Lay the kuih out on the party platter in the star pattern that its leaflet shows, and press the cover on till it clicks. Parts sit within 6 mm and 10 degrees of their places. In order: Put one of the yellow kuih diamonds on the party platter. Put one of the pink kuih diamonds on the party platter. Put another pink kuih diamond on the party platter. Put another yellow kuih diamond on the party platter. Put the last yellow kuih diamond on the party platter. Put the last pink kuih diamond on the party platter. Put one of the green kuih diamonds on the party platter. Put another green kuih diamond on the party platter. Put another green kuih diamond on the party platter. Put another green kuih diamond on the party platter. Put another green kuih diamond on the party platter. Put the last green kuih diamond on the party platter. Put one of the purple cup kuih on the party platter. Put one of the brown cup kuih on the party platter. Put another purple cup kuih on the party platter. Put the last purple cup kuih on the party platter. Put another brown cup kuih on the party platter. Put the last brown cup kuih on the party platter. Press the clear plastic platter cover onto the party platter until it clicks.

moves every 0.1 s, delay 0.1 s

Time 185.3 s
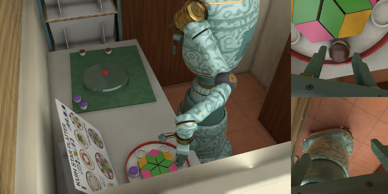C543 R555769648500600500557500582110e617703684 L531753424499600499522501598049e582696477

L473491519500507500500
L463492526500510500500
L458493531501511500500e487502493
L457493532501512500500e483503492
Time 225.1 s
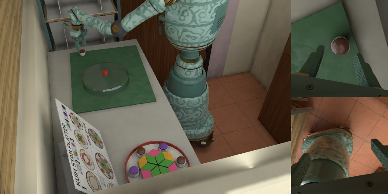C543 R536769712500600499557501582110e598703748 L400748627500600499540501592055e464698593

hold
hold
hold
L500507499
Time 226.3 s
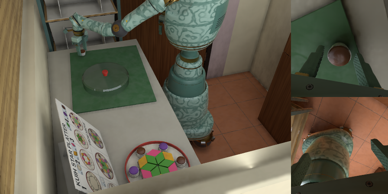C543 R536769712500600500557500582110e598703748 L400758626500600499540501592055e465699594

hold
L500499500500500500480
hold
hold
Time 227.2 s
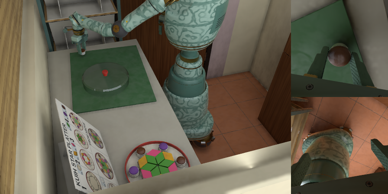C543 R536769712500600500557500582110e598703748 L401754624499600499538501593040e466700592

L518476465500492500500
L522479457500491499500
L523483454500491499500
L524486453500490499500
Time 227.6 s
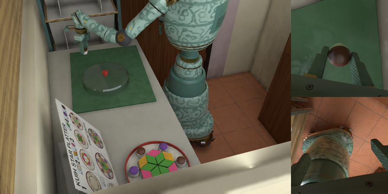C543 R536769712500600500557501582110e598703748 L409744608498600500526501597040e473704574

L525488452500489498500
L525489451500489498500
L524490452500489499500e523491456
L524491452500489499500e526491460
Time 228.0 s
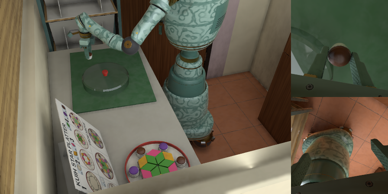C543 R536769712500600500557500582110e598703748 L419740587498600500510500599040e482702554

L525492451500488499500e528491463
L525493451500488499500e530491466
L525493451499488499500e531493472
L525493451499488499500e532495477
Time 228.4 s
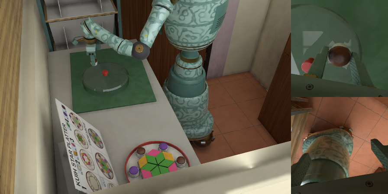C543 R536769712500600500557500582110e598703748 L430736566499600500493500600040e496700540

L525495451500488499500e532496482
L525496451499488499500e532497486
L525496451499487499500e531499489
L526497451499487499500e530495487
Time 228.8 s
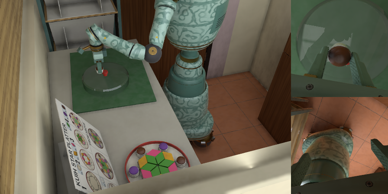C543 R536769712500600500557500582110e598703748 L440734546499600500475500597040e510699533

L526498451499488499500e530491486
L525498451500488500500e527494492
L525499451500488500500e524499497
L525501451499488500500e520501500
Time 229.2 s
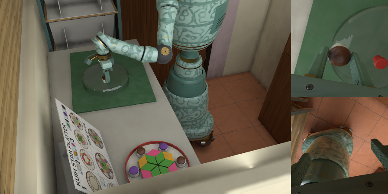C543 R536769712500600500557500582110e598703748 L450734525499600501458499591040e521697530

L526502451499488499500e516502501
L526503451499489499500e512503502
L526505451499489500500e508503502
L525506452499489500500e504503503
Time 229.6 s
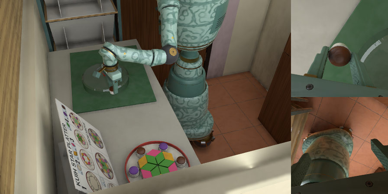C543 R536769712500600500557500582110e598703748 L461735504499600500444500583040e527698530

L525508452499489500500e500502502
L525511453499490500500e497501500
L525514454499490500500e494499498
L523517456499491500500
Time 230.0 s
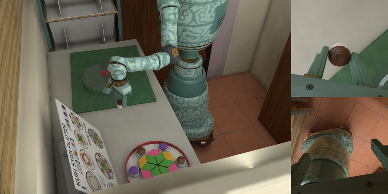C543 R536769712500600500557500582110e598703748 L471739483499600501432499573040e525698530

L520521461499492500500
L515521474499494500500
L508517486499496500500
L504510495
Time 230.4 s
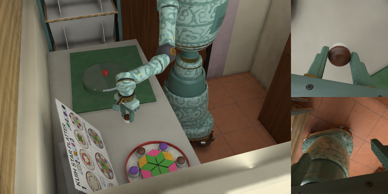C543 R536769712500600500557500582110e598703748 L477748471499600501425499566040e522695528

L501504499
hold
hold
hold
B498502500
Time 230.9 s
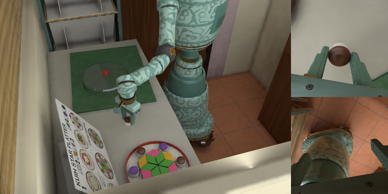C543 R536769712500600500557500582110e598703748 L477749471499600500425499566040e522695528

B494505500
B490508500
B486511500
B482514500
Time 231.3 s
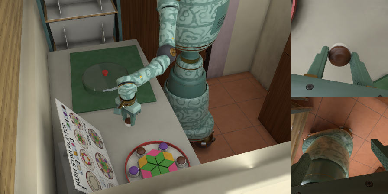C543 R537769708500600500557500582110e599703743 L478749467499600500425500566040e524695523

B478518500
B475521500
B472522500
B470524500
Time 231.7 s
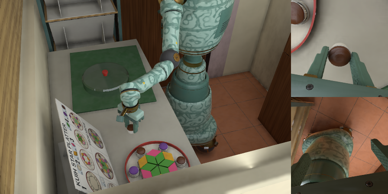C543 R541769696500600500557500582110e603703730 L482749455499600500425499566040e528695510

L501499500 B468526500
B466528500
B464529500
B464529500
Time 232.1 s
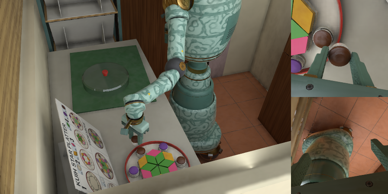C543 R546769678500600500557500582110e609703712 L487749437499600500425499566040e533695492

B464529500
B465528500
B466528500
B467527500
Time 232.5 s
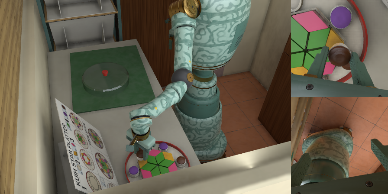C543 R552769659500600500557500582110e614703693 L493749418499600500425499566040e538695473

B469525500
B472522500
B475520500
B478518500
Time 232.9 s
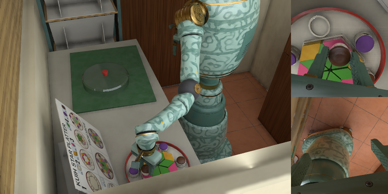C543 R556769643500600500557500582110e619703678 L498749402499600500425499566040e543695458

B482515500
B486512500
B490509500
B494505500
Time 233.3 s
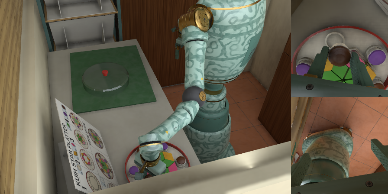C543 R559769634500600500557500582110e621703670 L500749393499600500425499566040e545695450

hold
hold
hold
hold
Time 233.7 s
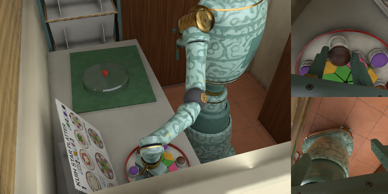C543 R559769633500600500557500582110e621703669 L500749392499600500425499566040e545695449

hold
hold
L501499501
L502500501
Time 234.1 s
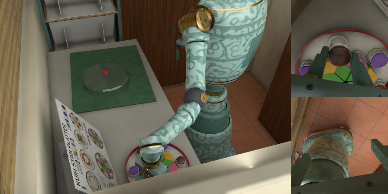C543 R559769633500600500557500582110e621703669 L500749392499600500425499566040e546696450

L503502500
L503505500
L502507500
L501509500
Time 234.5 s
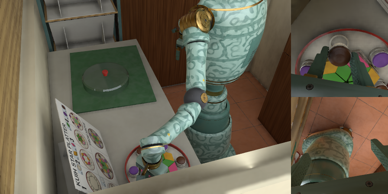C543 R559769633500600500557500582110e621703669 L501750392499600500425499566040e546696450

L500510500
L500512500
L500512500
L501512500
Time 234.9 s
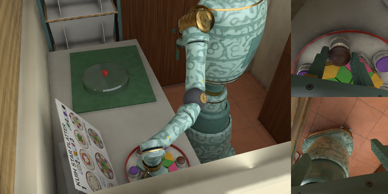C543 R559769633500600500557500582110e621703669 L501755392499600500425499566040e545697450

L500509500
L500506500
hold
hold
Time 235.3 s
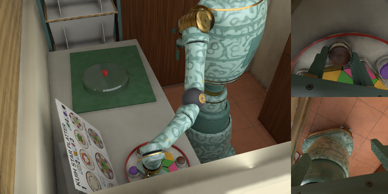C543 R559769633500600500557500582110e621703669 L501759392499600500425499566040e544697451

hold
L500500500500500500515
L500500500500500500507
hold
hold
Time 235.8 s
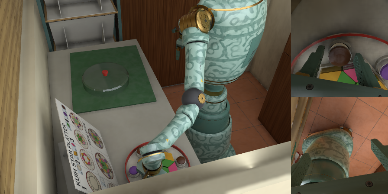C543 R559769633500600500557500582110e621703669 L501759392499600500425499566055e544697451

hold
hold
hold
hold
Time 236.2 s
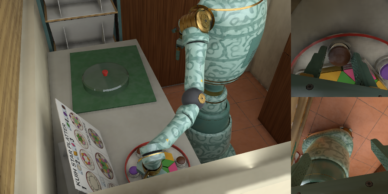C543 R559769633500600500557500582110e621703669 L501759392499600500425499566047e544697451

L500495500
L500486500
L499482505500501500500
L497485512500503500500
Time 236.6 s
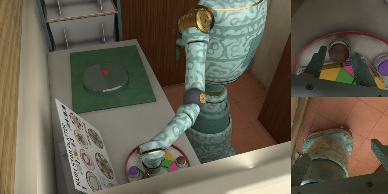C543 R559769633500600500557500582110e621703669 L501754394499600500426499567047e546697451

L492489523500505500503
L487492536501508500500
L483492545501511500500
L482492550501512500500
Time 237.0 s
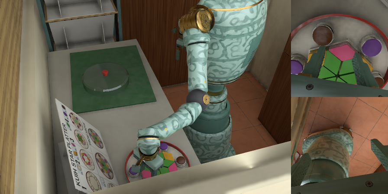C543 R559769633500600500557500582110e621703669 L495750410499600499435500576050e551703456

L482493551501513500500
L482493551501514499500e504509510
L482492551501514499500e501507507
L482492551501514500500
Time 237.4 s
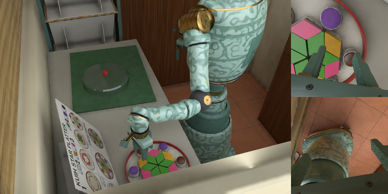C543 R559769633500600500557500582110e621703669 L488746432500600499452501588050e554707460

L482492551501515500500
L482491551501515500500
L481491551502515500500e490496496
L481491551502516500500e486491491
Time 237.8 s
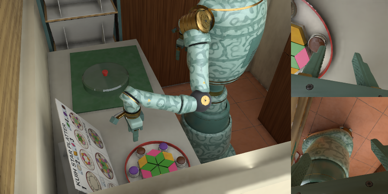C543 R559769633500600500557500582110e621703669 L481743451499600499470501595050e552706459

L481491551501516500500e483485485
L483491551501516500500e477486487
L482491551501516500500e471490493
L482491551501516500500e466492497
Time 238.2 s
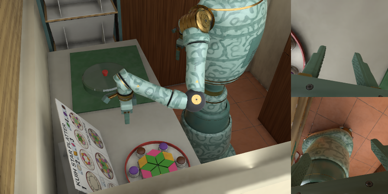C543 R559769633500600500557500582110e621703669 L474739473499600499493501600050e543701454

L482491551501516500500e462492500
L482491552501516500500e459491503
L482492551501515500500e457491507
L481492551501515500500e456492512
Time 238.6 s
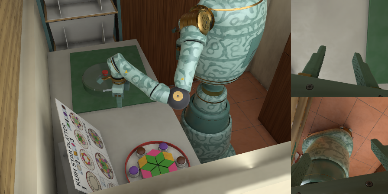C543 R559769633500600500557500582110e621703669 L466735498500600499519501598050e525697455

L481493551501515500500e456494517
L482493552501516500500e457496523
L482494552501515501500e460500530
L481494552501515501500e465504536
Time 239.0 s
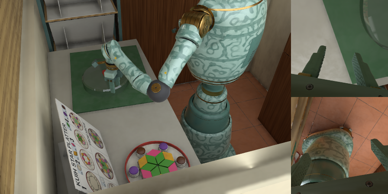C543 R559769633500600500557500582110e621703669 L459733517500600499538501593050e507695465

L481495552501514500500e469508543
L482496552501514500500e471505544
L482499552501514501500e473502544
L481500552501513501500e479504548
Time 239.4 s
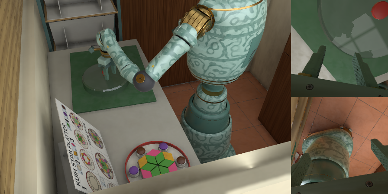C543 R559769633500600500557500582110e621703669 L450732542500600499558501581050e494697484

L483502549501511501500e483504547
L486504543501510501500e487500540
L489507531501507501500
L494510516500503501500
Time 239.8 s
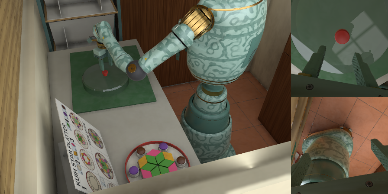C543 R559769633500600500557500582110e621703669 L445734557500600500567500574050e488697502

L498510505500501501500
hold
hold
hold
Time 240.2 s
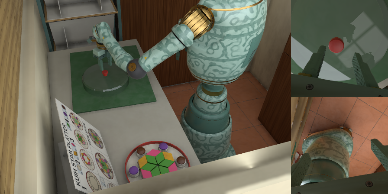C543 R559769633500600500557500582110e621703669 L444737558499600500568501573050e489699503

hold
hold
L500499500
L499499500
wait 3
L498507498
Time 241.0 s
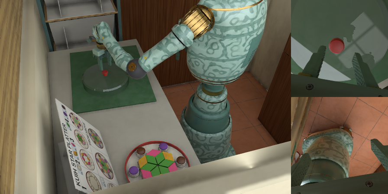C543 R559769633500600500557500582110e621703669 L444736558499600500568501573050e489699504

L496515496
L497520497
L499521499
L501517500
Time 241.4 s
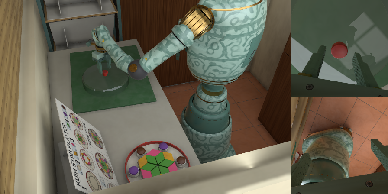C543 R559769633500600500557500582110e621703669 L443744557499600500568501573050e491702505

L501511500
L500505500
hold
hold
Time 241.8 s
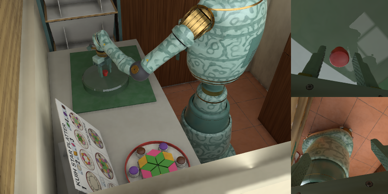C543 R559769633500600500557500582110e621703669 L443748557499600500568501573050e492703505

L501500500500500500460
L501500500500500500460
L500500500500500500467
hold
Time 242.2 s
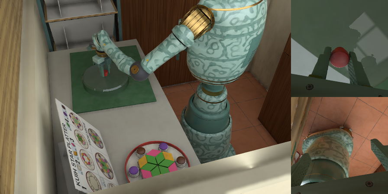C543 R559769633500600500557500582110e621703669 L443748557499600499568501573031e492703505

L500499499
L501494497
L503488493
L510487481
L516489467e509499464
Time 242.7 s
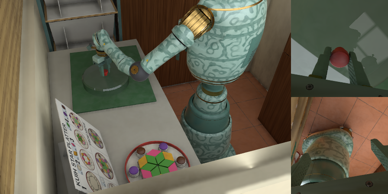C543 R559769633500600500557501582110e621703669 L445744554499600500568501573031e492702500

L521490456e514497453
L523492450
L524493448
L524493448e523483447
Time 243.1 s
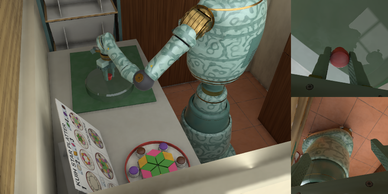C543 R559769633500600500557500582110e621703669 L453741536498600500568501573031e499698477

L525493448500500499500e527481450
L525494448e530478452
L524494448e534480458
L524494448e541487466
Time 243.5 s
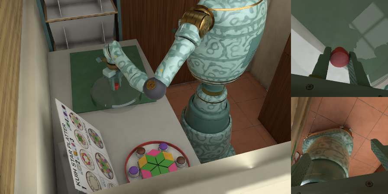C543 R559769633500600500557501582110e621703669 L463739514499600501568500573031e513691457

L525494448e547495474
L525494448e550500481
L525494448e550503487
L525494447e550503492
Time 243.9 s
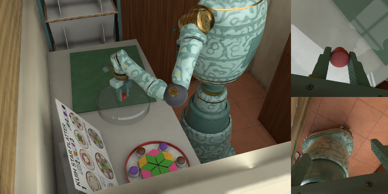C543 R559769633500600500557501582110e621703669 L473736492499600501569500573031e535691448

L525495447e548503496
L525496447e545502500
L525497448e541502503
L525497448e537502505
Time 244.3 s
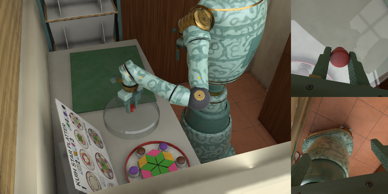C543 R559769633500600500557500582110e621703669 L484734470499600501569500572031e554692448

L525497447e533502506
L525498447499499500500e528502507
L526499447e523503508
L526500448e518504508
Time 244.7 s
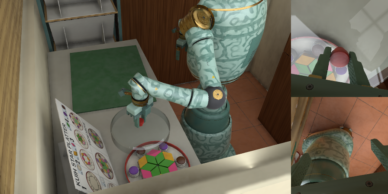C543 R559769633500600500557500582110e621703669 L494734448499600501569500573031e567694451

L526501448e512505508
L525503449e507505507
L523505453e502506505
L521507460e499507505
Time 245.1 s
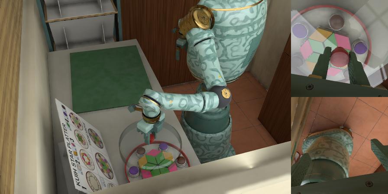C543 R559769633500600500557500582110e621703669 L504735426499600501569500573031e570696453

L514510474
L507511488
L503507496
L501502499
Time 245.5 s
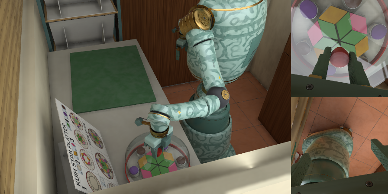C543 R559769633500600500557500582110e621703669 L509739416499600500568500573031e569699455

hold
hold
L501501500498500502500
L503504500495500505500
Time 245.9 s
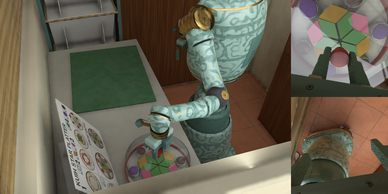C543 R559769633500600500557500582110e621703669 L509740416498600499568502573031e569700456

L504505501495500505500
L503505502496500504500
L501506501497500503500
L500506501
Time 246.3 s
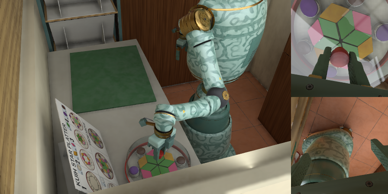C543 R559769633500600500557500582110e621703669 L510743417491599492568512573031e571705463

L502504502
L504501503
L503501502501500500500e500503503
L501503501501500499500
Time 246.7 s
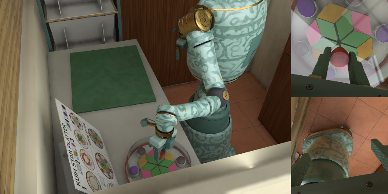C543 R559769633500600500557500582110e621703669 L510744417491599492568512573031e572707464

L501506500503500497500
L500508499504500495500
L500508498504500495500
L499507498504500496500
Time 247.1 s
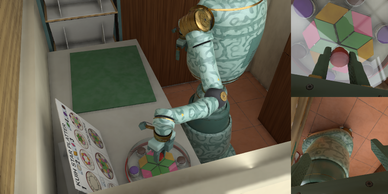C543 R559769633500600500557500582110e621703669 L510747417496600497568504573031e569706462

L499505499503500497500
L499504499
L500504500
L501504500
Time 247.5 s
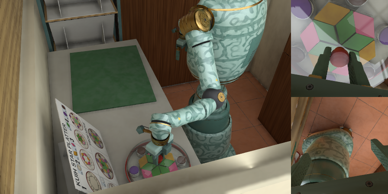C543 R559769633500600500557500582110e621703669 L509749416499600500568501573031e567705461

L501505500
L501506500
hold
hold
